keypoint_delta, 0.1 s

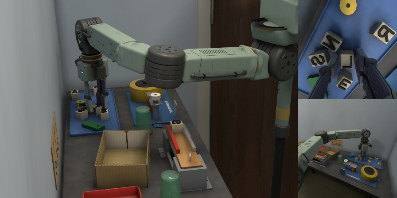R -191 613 1459, 0 100 0, 75 0 66, 33. Base. Camera 649, -1 38 92, 100 4 0

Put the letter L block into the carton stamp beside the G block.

R500500500512500511487500489 B500500500
